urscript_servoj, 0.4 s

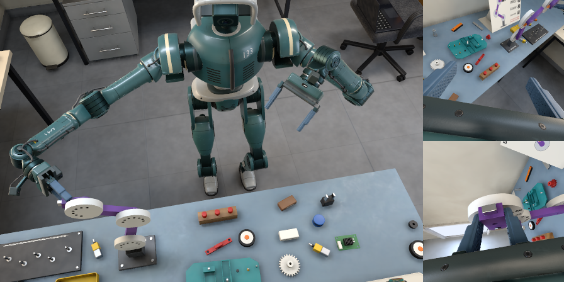R joints 65 65 -26 39 -53 83 4, 558 -558 377, 72 66 -19, 2 -30 -95, 34. L joints 69 43 -23 125 -93 88 24, 417 115 451, 50 -66 -55, -76 -64 8, 110. Torso joints 419. Base. Camera 1014 -142 1308, -54 3 -84, 13 99 -5
servoj([1.1338, 1.1297, -0.4589, 0.6804, -0.9265, 1.4521, 0.0665]) # right
rq_move(177) # right
servoj([1.2117, 0.7589, -0.4095, 2.1860, -1.6253, 1.5348, 0.4189]) # left
rq_move(0) # left
set_torso([0.419])
set_base([0.000, 0.000, 0.0000])

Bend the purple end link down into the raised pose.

servoj([0.6975, 1.1871, -0.3186, 1.0723, -0.6455, 1.1939, 0.1763]) # right
rq_move(255) # right
servoj([1.2106, 0.7591, -0.4097, 2.1827, -1.6258, 1.5342, 0.4156]) # left
set_base([0.000, 0.000, 0.0005])
